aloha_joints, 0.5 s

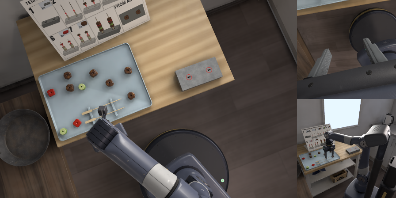R joints -10 12 79 6 92 22, 421 90 982, -6 9 -99, -21 -97 -8, 69. Torso joints 320. Base. Camera 360 -41 1869, 10 -7 -99, -66 -75 -1
[-0.180, 0.202, 1.382, 0.104, 1.597, 0.392, 0.62, 0.320, 0.000, 0.000, 0.000]

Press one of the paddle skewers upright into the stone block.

[-0.069, 0.290, 1.348, 0.263, 1.583, 0.611, 0.22, 0.320, 0.000, 0.000, 0.000]
